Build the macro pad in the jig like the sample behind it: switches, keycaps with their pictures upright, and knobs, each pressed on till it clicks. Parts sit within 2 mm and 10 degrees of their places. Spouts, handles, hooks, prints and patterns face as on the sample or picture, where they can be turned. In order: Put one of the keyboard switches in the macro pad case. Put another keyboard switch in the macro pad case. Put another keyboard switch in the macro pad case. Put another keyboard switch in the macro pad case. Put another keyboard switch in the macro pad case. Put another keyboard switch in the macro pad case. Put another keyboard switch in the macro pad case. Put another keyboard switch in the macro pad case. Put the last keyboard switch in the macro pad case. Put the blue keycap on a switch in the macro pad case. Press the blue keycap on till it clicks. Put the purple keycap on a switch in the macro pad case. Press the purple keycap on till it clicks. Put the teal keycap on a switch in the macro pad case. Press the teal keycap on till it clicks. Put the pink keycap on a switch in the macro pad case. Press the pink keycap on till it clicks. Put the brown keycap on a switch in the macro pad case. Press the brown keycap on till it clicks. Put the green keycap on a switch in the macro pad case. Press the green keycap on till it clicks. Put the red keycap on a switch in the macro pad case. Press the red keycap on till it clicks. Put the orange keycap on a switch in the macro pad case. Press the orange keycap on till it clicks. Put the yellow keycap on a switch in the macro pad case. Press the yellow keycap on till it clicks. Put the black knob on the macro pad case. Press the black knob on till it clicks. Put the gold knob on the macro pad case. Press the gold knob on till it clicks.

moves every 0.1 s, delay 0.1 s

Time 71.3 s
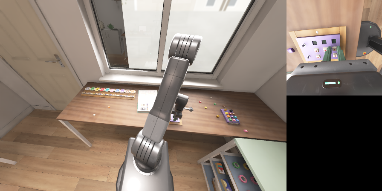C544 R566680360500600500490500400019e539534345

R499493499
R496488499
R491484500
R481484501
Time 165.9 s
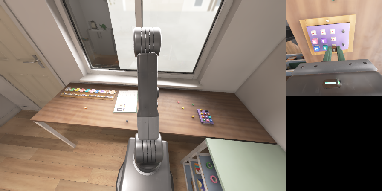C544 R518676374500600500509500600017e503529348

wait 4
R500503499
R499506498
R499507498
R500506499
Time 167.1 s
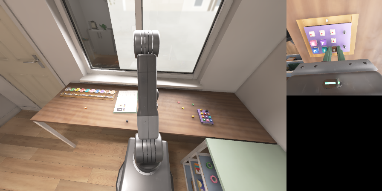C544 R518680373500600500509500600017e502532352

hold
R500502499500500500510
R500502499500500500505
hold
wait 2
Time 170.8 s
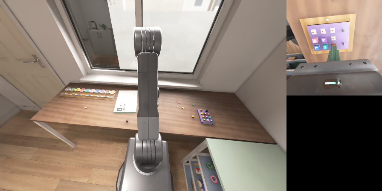C544 R519674374500600500509500600000e503529347

R533496509500502500500
R543499512500502500500
R549499514500502500500
R551499514500502500500
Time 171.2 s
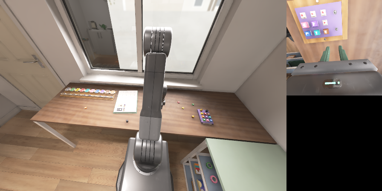C544 R535672378499600500512500599030e512529347

R552500514500503499500
R552500514501503499500
R551500514
R551499514500502499500
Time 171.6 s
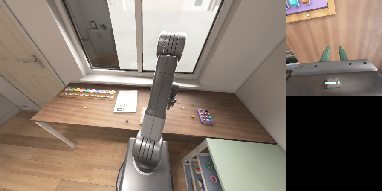C544 R558673385499600500516500599030e527533349

R551499514500503499500
R551499514500503500500
R551499514500502500500
R551500514500502499500
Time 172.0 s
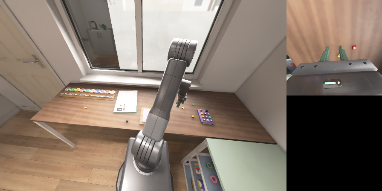C544 R581672392499600500519500598030e540539351

R551500514500503499500
R551499514
R551499514501502499500
R548501514501503499500
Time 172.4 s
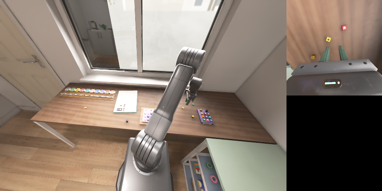C544 R604673398499600500522501597030e552549354

R544503513
R534506509500502500500
R523508506
R512507503
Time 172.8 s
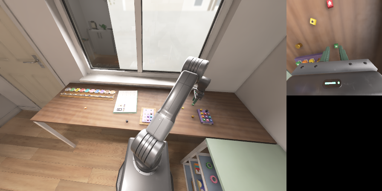C544 R622675404499600500526501597030e562561357

R503505500
R499502499
hold
hold
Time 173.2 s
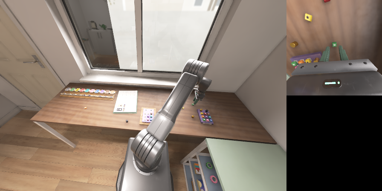C544 R624677404499600500526500597030e565564358

R499499500
R499500500
R499504500
R499509500
R499514500
R499515500
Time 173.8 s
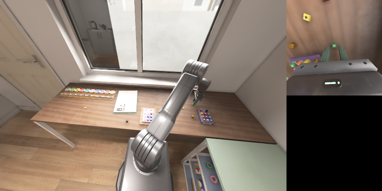C544 R624679404500600500526500597030e565566358

R499511499
R499508499
R499505499
R499503500
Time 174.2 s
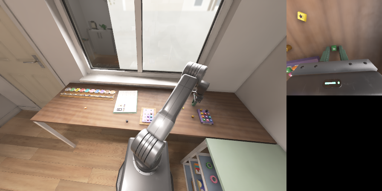C544 R624685404500600500526500597030e566569360

hold
R499501499500500499470
hold
hold
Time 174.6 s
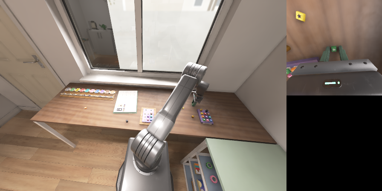C544 R624686405500600500526500597030e566570360

hold
hold
hold
R499500500
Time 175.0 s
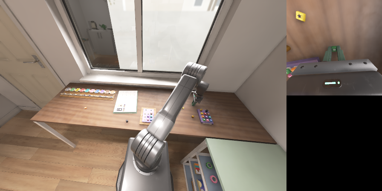C544 R624686405500600500526500597017e566569360

R499496500
R497491499
R491481496
R482474492500499500500
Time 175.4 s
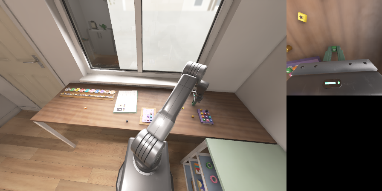C544 R623684404500600500526500597017e565568359

R469474488500498500500
R458478484500498501500
R451485482500498501500
R449492480500498500500
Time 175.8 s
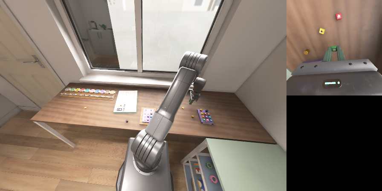C544 R608673399500600500523500597017e557554355

R448497480500498500500
R448499480500498500500
R448500480499498500500
R448499480500498501500
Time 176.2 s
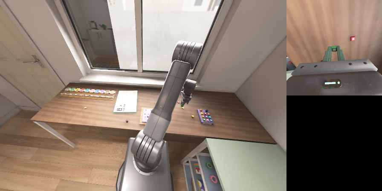C544 R586672390501600500520499598017e545542351

R448499480500498501500
R448499480500498500500
R448499480500498500500
R449499480500498501500
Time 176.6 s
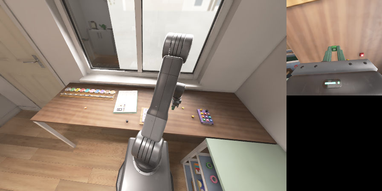C544 R563672381501600500517499598017e532534348

R449500480500498501500
R448500480500498500500
R448499480500498500500
R449499480500498501500
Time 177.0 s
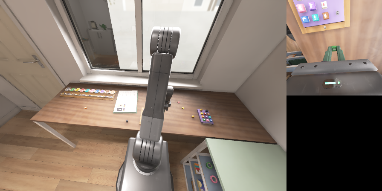C544 R540672373501600500514500599017e519529345

R449500480500498501500
R449500481500498501500
R450500481500498500500
R454501482499498500500
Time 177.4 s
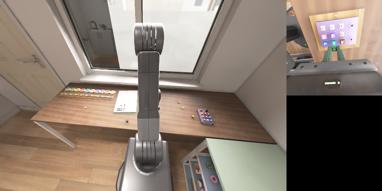C544 R517672364501600501511499599017e504525342

R465504487500498501500
R477506491
R488506496
R496505499
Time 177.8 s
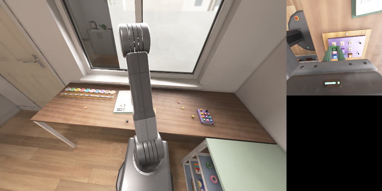C544 R504674359500600501509499600017e492526340

hold
R500501500
hold
hold
hold
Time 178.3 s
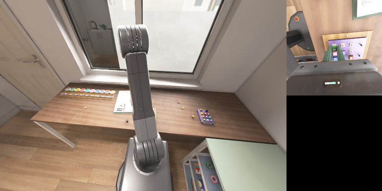C544 R503676359500600500509500600017e491527342

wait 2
R500502499
R500505499500499500500
R500507499
R501507499
R501506499
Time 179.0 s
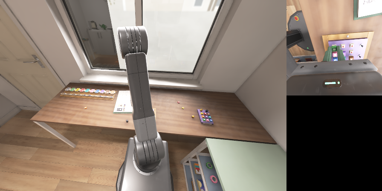C544 R503678359500600500508500600017e490528345

R500505500
hold
R500503499
hold
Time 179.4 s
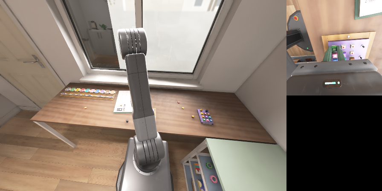C544 R503679359500600500508500600017e489530347

hold
R500502499499500500510
R500502499499500500505
hold
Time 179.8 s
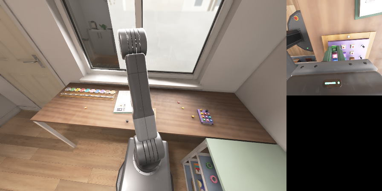C544 R503679359500600500508500600017e489530347

hold
hold
hold
R500496500
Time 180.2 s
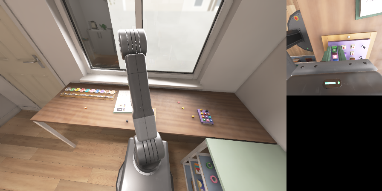C544 R503680359500600500508500600022e489531347

R500491500
R500490499
R501493499
R501496500
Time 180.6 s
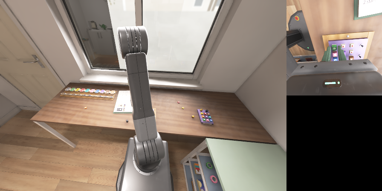C544 R503677359500600500508500600022e490528344

hold
hold
R500500499500500500478
hold
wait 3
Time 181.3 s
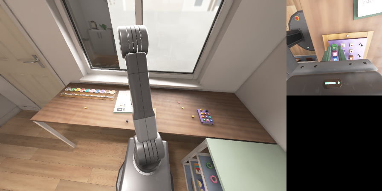C544 R503676359500600500508500600017e490527343

hold
R500500499
R500503499
R500507499
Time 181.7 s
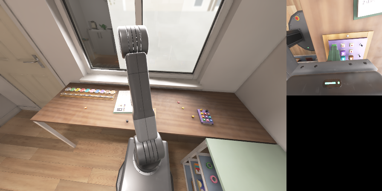C544 R503677359500600500508500600000e490527343

R500509500
R500510500
R500512500
hold
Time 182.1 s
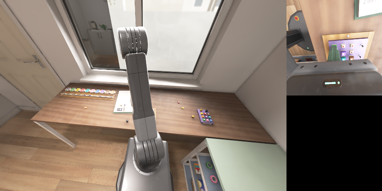C543 R503678359500600500508500600000e490529345

R500507500
R500502500
R500501500
hold
hold
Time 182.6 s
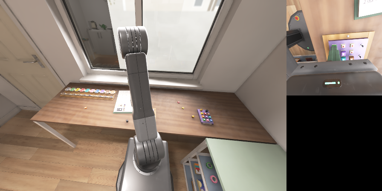C544 R503677359500600500508500600000e490528344

hold
R500498500
R501494500
R503489501501502500500
R506487503500504500530
R514491508500508500500
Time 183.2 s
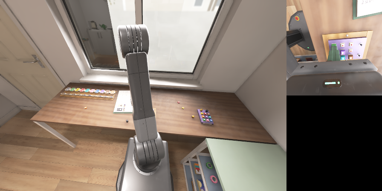C544 R504675359500600500510500600000e491526341

R522496513500512500500
R529498517500515500500
R534499519500517500500
R535500520500518500500
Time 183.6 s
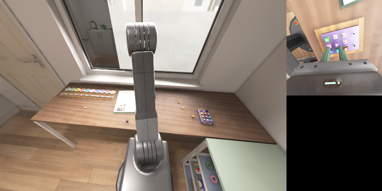C544 R513672365500600500526500596030e499525341

R535500520500518500500
R535500520500518499500
R535500520501518499500
R534500520501518499500
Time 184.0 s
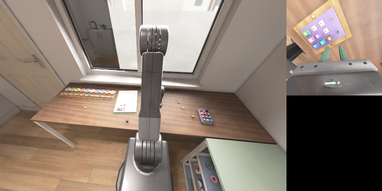C544 R528672374500600500552501585030e510528345

R535499521500518500500
R535499521500518500500
R535500520500518499500
R534500520500517499500
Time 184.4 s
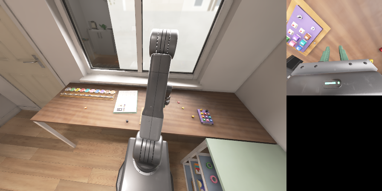C544 R544672383499600500574501567030e520531349

R534500520500517500500
R534499520500518500500
R534499520501518499500
R534499520501518499500
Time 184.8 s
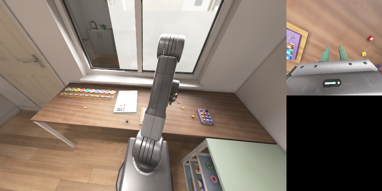C544 R559672393499600499589501545030e528536353

R534499520500518500500
R535500520500518500500
R534500520500517499500
R532500519500517499500
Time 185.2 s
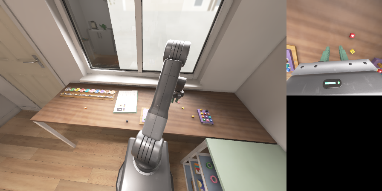C544 R575673402499600500598501518030e537543356

R530502518500517500500
R523506514501513500500
R515509509501509499500
R507508504500505499500
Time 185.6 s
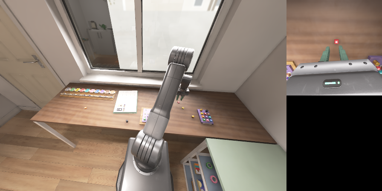C544 R588674410499600500600501494030e544550360

R502506501
hold
hold
hold
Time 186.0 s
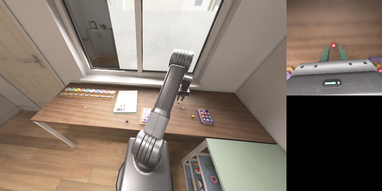C544 R590677411500600499599500490030e545553362

hold
hold
R498499499
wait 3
R499504499
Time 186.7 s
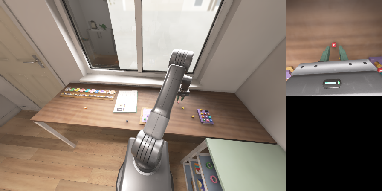C544 R590677411500600500599500490030e545553362

R498510499
R498514499
R498514499
R498512499501500500500
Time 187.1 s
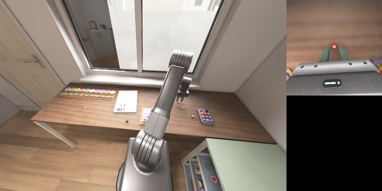C544 R589681411500600499599500490030e546556364

R499508499
R499505499
R499503500
hold
